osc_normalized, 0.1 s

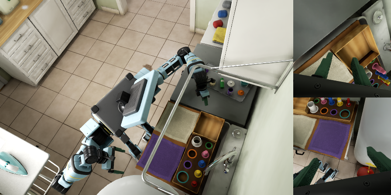R 340 -252 317, 42 40 -82, 69 -72 0, 110. L 426 403 182, 34 -14 -93, 79 -49 37, 43. Base. Camera 800 -235 1596, -43 25 -87, 71 68 -16

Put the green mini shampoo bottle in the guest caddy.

[0.000, 0.000, 0.000, 0.000, 0.000, 0.000, -1.00, -0.036, 0.139, -0.014, -0.059, 0.024, 0.067, 0.22, 0.000, 0.000, 0.000]
